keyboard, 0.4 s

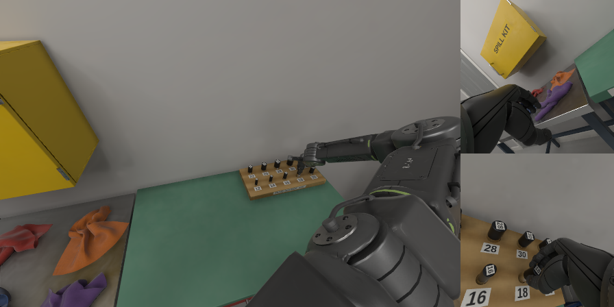R 320 573 567, 0 100 1, 33 -1 94, 11, tips 13 26 104, 21 50 106, 6 50 106, -9 36 47, -18 35 43. L -336 562 -89, -32 87 38, 56 50 -67, 39, tips 13 -14 105, 18 -66 105, 3 -65 105, -11 -65 102, -23 -67 92. Base. Head -40 40. Camera 1463, 0 64 77, 100 0 0

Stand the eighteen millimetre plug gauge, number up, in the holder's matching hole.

R> f7 x11 L> x1
